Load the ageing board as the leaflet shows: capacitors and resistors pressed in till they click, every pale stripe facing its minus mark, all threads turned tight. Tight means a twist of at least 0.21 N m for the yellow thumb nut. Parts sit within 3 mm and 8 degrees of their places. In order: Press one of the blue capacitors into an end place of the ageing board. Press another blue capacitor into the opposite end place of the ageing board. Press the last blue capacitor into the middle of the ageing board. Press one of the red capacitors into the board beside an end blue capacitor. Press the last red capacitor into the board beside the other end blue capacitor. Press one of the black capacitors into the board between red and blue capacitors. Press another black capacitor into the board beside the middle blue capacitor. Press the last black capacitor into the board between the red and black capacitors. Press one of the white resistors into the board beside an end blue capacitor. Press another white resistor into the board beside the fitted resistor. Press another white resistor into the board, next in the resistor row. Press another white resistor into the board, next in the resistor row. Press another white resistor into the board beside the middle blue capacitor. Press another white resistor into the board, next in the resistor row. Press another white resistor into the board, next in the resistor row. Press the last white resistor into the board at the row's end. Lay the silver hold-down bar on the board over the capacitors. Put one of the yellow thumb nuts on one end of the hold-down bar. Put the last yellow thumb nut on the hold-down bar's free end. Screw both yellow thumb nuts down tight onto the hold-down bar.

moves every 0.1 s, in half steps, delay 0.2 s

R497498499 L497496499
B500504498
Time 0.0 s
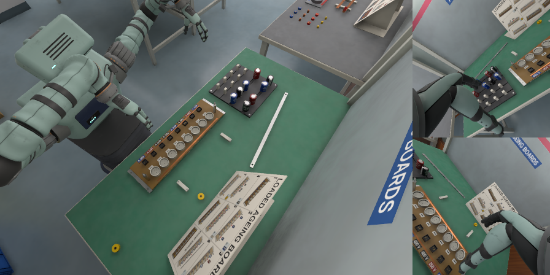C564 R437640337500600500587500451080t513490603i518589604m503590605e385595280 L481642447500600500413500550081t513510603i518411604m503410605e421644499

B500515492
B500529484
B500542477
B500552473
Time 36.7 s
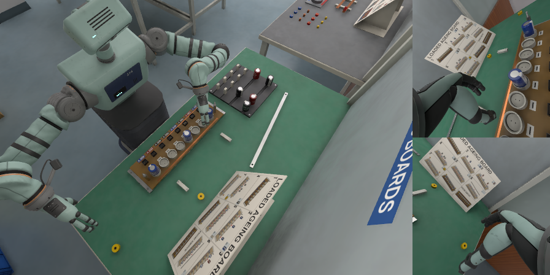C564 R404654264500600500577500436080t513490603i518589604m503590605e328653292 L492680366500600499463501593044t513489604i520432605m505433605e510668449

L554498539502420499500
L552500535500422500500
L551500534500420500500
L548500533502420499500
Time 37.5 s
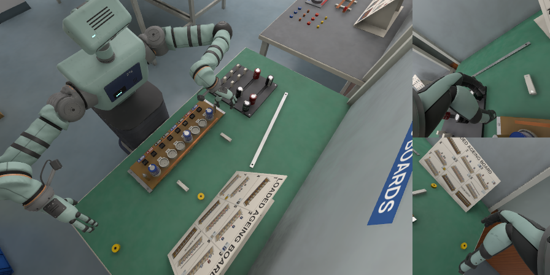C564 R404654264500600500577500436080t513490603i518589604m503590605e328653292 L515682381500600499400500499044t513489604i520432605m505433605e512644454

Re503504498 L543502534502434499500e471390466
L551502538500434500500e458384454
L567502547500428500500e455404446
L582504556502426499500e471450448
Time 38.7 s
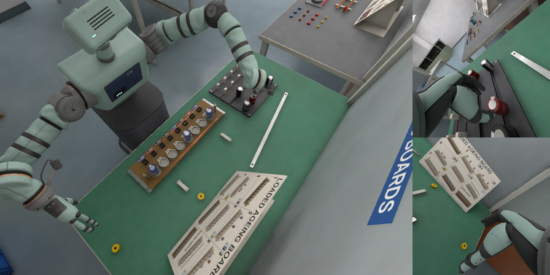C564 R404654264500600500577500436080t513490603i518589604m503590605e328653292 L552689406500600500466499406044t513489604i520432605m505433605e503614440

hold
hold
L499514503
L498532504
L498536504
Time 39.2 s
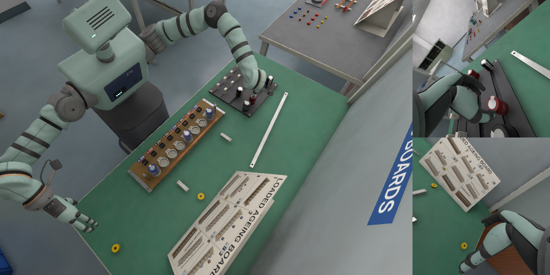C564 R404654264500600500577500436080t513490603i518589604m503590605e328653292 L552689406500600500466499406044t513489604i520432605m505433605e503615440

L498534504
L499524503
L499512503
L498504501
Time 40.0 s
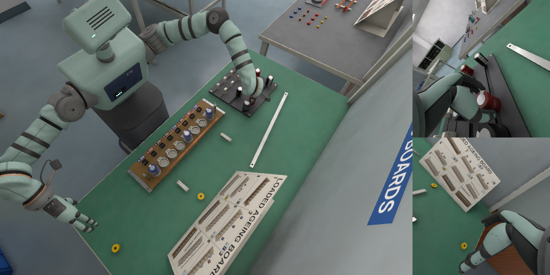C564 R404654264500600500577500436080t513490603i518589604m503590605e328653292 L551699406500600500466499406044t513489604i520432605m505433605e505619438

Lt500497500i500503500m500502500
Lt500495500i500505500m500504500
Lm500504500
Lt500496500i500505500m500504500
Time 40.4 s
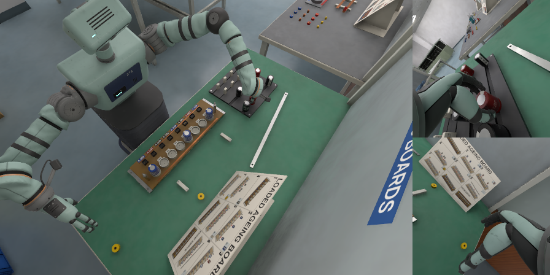C564 R404654264500600500577500436080t513490603i518589604m503590605e328653292 L551699406500600500466500406042t513488604i520434605m505434605e505619438

Lt500497500i500505500m500504500
Lt500497500m500504500
Lt500496500i500504500m500504500
Lt499500500i499500500m501500500
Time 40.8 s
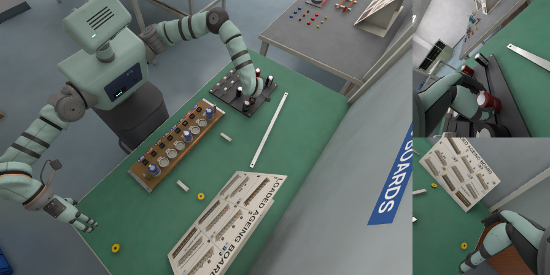C564 R404654264500600500577500436080t513490603i518589604m503590605e328653292 L551699406500600500466500406032t513484604i520440605m505439605e505619438

Lt501488498i499505499m500505499
Lt502476493i498511497m500510496
L498494501t503469489i498516495m499514494
L497472502500504500500
L496442501500512500500t503470489i498517495m500516494
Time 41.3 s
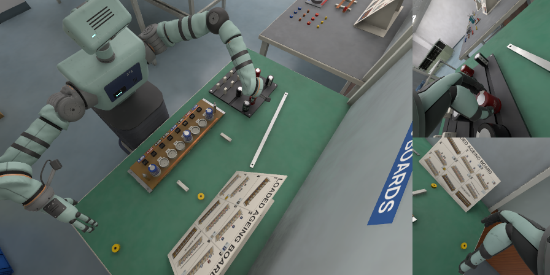C564 R404654264500600500577500436080t513490603i518589604m503590605e328653292 L551699406500600500466500406028t513481604i520441605m505440605e505619438

L486410493498526501500
L471390481498542501500
L447398463500558500500m499515495
L429418446502568499500
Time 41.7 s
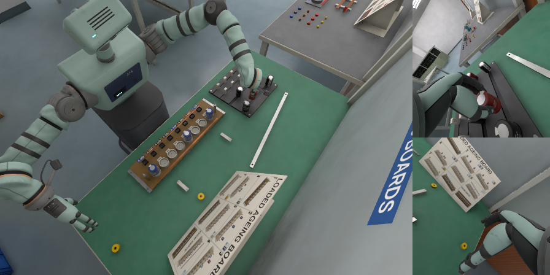C564 R404654264500600500577500436080t513490603i518589604m503590605e328653292 L549684404500600500452500412027t513481604i520442605m505441604e503613442

L423448440502574499500
L424474442501576502500
L429492446499578503500
L435500452499578503500
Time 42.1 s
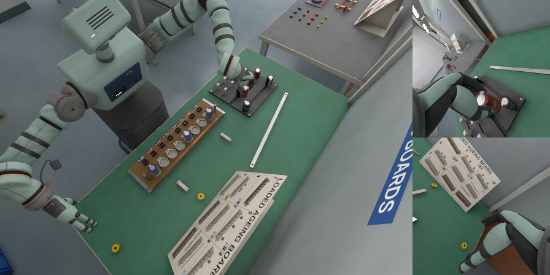C564 R404654264500600500577500436080t513490603i518589604m503590605e328653292 L534669392501600500415501448027t513481604i520442605m504441605e498603450

L440504456498578501500
L444506458498578501500
L448506460499578503500
L450506463499578503500
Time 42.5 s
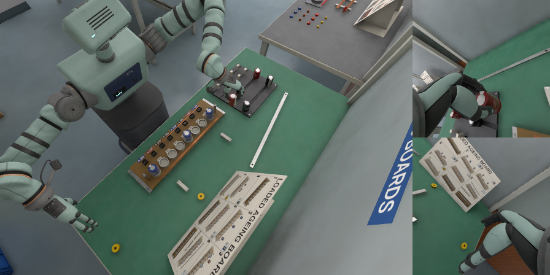C564 R404654264500600500577500436080t513490603i518589604m503590605e328653292 L520670381501600500400501505027t513481604i520442605m504441605e499606455

L450506463498578501500
L453506464498578501500t502469488
L453506464499580503500
L454506466499580503500e510522501
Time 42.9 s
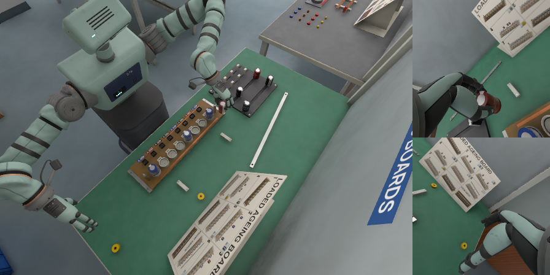C564 R404654264500600500577500436080t513490603i518589604m503590605e328653292 L509671372501600501420500560027t513481604i520442605m504441605e502611459

L454506466498578501500
L452504462498578501500
L452504462499578503500
L452506462498578504500
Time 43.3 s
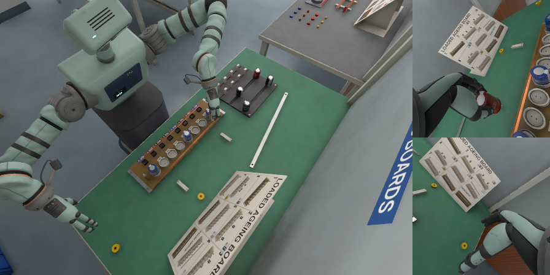C564 R404654264500600500577500436080t513490603i518589604m503590605e328653292 L499673364502600501468500595027t513481604i520442605m504441605e504616459

L449508462498578504500
L447508458499578503500
L444508455499580503500
L439508454499578503500
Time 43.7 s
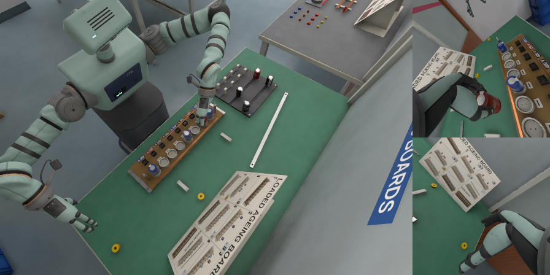C564 R404654264500600500577500436080t513490603i518589604m503590605e328653292 L488674356501600501526499597027t513481604i520442605m504441605e507622451

L434510450498578501500e492542400
L429512446498578501500
L416516438500576500500
L406520430499574498500e441556362
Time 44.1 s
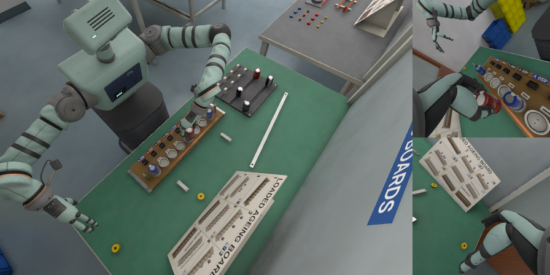C564 R404654264500600500577500436080t513490603i518589604m503590605e328653292 L475677344500600500576500565027t513481604i520442605m504441605e508631432

L405526428497566499500e424568366
L410532432498554501500t501470488m501515494e410568380
L431536449499538498500e419556412
L454536470499524498500e438544445
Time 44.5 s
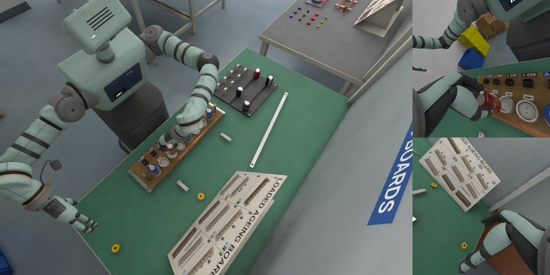C564 R404655264500600500577500436080t513490603i518589604m503590605e328653292 L455682329500600500599500516027t513481604i520442605m504441605e496643404

L480522487499510498500e465528472
hold
hold
L501496504t505469489i498515496
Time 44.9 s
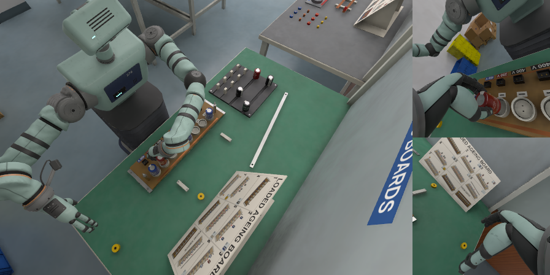C564 R404654264500600500577500436080t513490603i518589604m503590605e328653292 L446689322500600501600500500027t510481604i520442605m505441605e482652390

hold
L499506506498492501500
L498516508498486501500
L500516507
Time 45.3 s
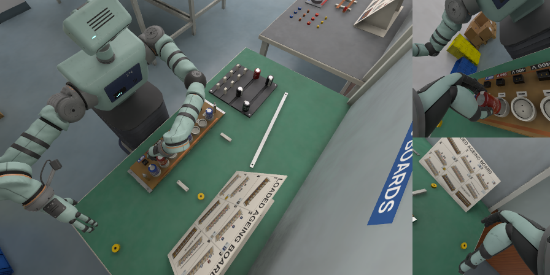C564 R404654264500600500577500436080t513490603i518589604m503590605e328653292 L446689322500600500600500501027t511481604i520442605m506441605e482652390

L501514504
L499514503
L499514503500498500500
L501516502t505469488i498515495
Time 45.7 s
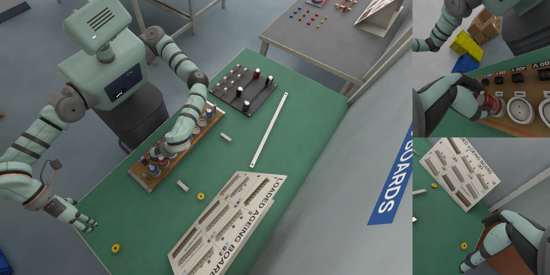C564 R404654264500600500577500436080t513490603i518589604m503590605e328653292 L446693323500600500600500507027t511481604i520442605m506441605e485655392

L501518502
hold
hold
hold
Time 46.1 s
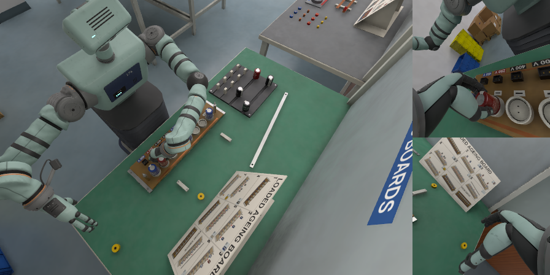C564 R404654264500600500577500436080t513490603i518589604m503590605e328653292 L446695323500600499600501508027t511481604i520443605m506441605e484657392

L499504503t504476492i498511497m499511496
L499500503t501491498i499504499m500504499
L499496503t500501500i500499500m500499500
L501490504t500501500i500499500
L502470506t500501500i500498500m500498500
L508450512500498500500t500501500i500498500m500498500
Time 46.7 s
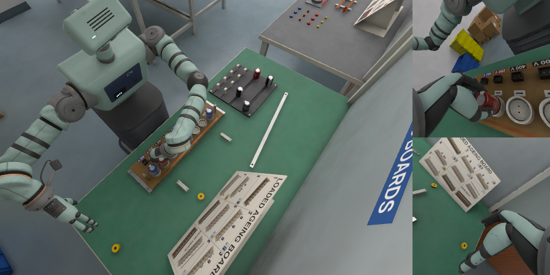C564 R404654264500600500577500436080t513490603i518589604m503590605e328653292 L446694322500600500600500508029t512483604i521442605m505440605e484657392

L532444539500494500500t500505500i500495500m500495500
L559450569500488500500t501506500i500493500m500493500
L577464588500484500500t501504500m500496500
L584478596500482500500e572492603
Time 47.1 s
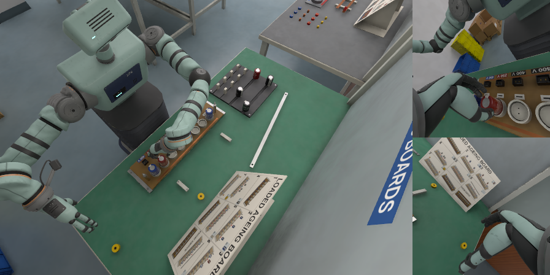C564 R404654264500600500577500436080t513490603i518589604m503590605e328653292 L449686326500600500600500510035t511485604i521439605m505437605e489652396

L586486599501478502500i499499500
L584490600503474501500
L585492597503468501500
L585496597503464501500t500499500
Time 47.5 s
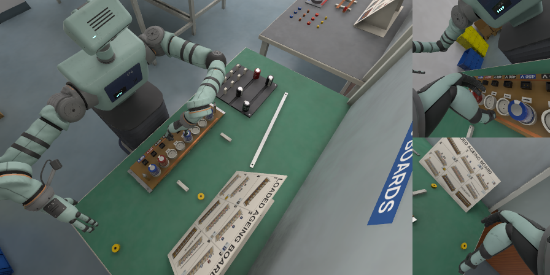C564 R404654264500600500577500436080t513490603i518589604m503590605e328653292 L467681346500600498597500524044t512489604i520433605m505433605e505650419

L586498599501460502500
L587500601501454502500
L586500599503450501500
L586502599503448501500
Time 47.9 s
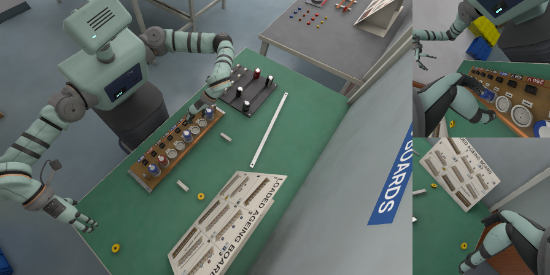C564 R404654264500600500577500436080t513490603i518589604m503590605e328653292 L486680366500600498587501550043t512489604i520433605m505433605e512650448

L588502598501448502500e467466615
L587502596501448502500
L585504597502450499500
L583506598502452499500
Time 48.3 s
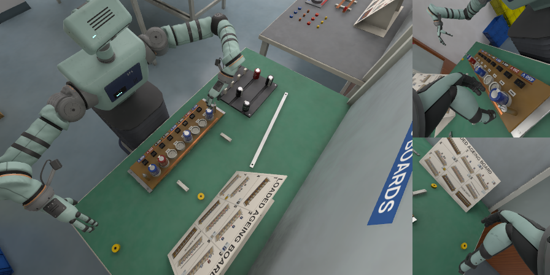C564 R404654264500600500577500436080t513490603i518589604m503590605e328653292 L505681388500600499561501579043t512488604i520433605m505433605e507644476

L584502596502456499500
L584504596502460499500
L584504596502464499500
L584506596502468499500
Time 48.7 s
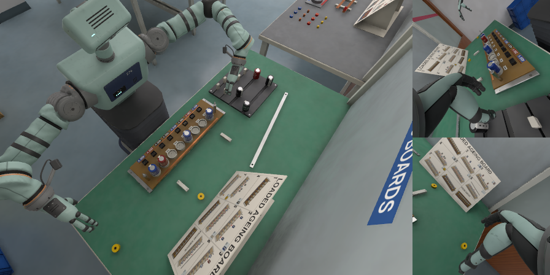C564 R404654264500600500577500436080t513490603i518589604m503590605e328653292 L524682409500600499529501596043t512488604i520433605m505433605e497635494

L584508596500472500500
L583508594500476500500
L576510587502482499500
L567512578502486499500
